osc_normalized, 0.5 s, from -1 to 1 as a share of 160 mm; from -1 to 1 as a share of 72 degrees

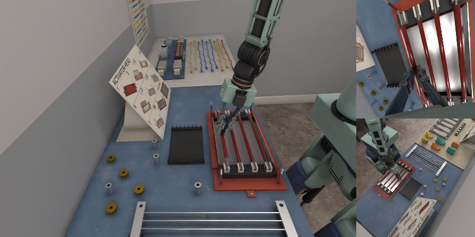R 352 -159 74, 27 0 -96, -96 1 -27, 10. Base. Camera 451 459 564, 8 -82 -57, -100 -4 -8

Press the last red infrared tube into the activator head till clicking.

[0.003, -0.010, -0.138, -0.006, -0.003, -0.007, 1.00, 0.000, 0.000, 0.000]
